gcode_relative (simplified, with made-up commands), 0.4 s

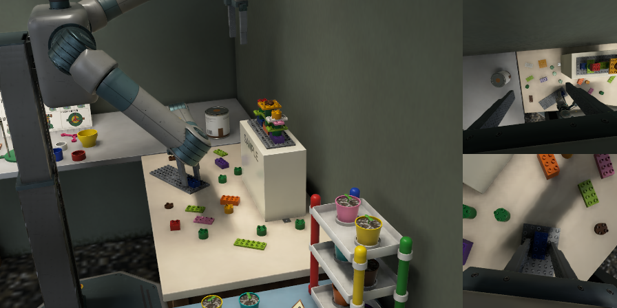R 414 -68 25, 8 -15 -99, -89 -45 0, 48. L 663 80 503, 0 0 -100, 0 -100 0, 128. Base. Camera 109 -1808 911, 24 88 -41, 96 -28 -5

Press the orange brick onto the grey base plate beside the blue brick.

T1 G91 G1 X0.5 Y-1.0 Z16.2
